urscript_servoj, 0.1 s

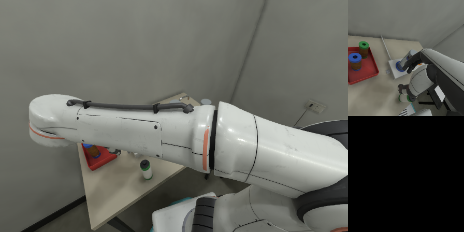R joints -56 -17 117 -66 95 66, 383 241 180, 1 2 -100, 86 -52 0, 55, tips 21 28 177, 34 105 178, 9 105 178, -14 57 94, -30 55 85. Torso joints 315. Camera 21 134 609, 72 -21 -67, -28 -96 0
servoj([-0.9740, -0.2930, 2.0430, -1.1562, 1.6518, 1.1526])
rq_move(152)
set_thumb([0.021, 0.028, 0.177])
set_index([0.034, 0.105, 0.178])
set_middle([0.009, 0.105, 0.178])
set_ring([-0.014, 0.057, 0.094])
set_little([-0.030, 0.055, 0.085])
set_torso([0.315])

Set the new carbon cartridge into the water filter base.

servoj([-1.0113, -0.3474, 2.0957, -1.2056, 1.8141, 1.2050])
set_thumb([0.021, 0.029, 0.177])
set_middle([0.009, 0.106, 0.178])
set_little([-0.030, 0.056, 0.084])
